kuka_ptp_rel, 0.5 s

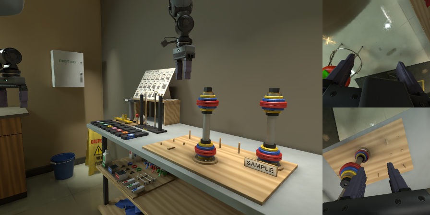R joints -26 104 7 96 -69 11 154, 379 -583 353, 0 0 -100, 79 61 0, 48. L joints -21 7 -18 131 -1 -109 20, 278 160 222, 0 0 -100, 0 -100 0, 94. Torso joints 685. Base. Camera -391 -611 309, 98 15 -12, 16 -99 1

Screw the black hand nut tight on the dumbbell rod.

END
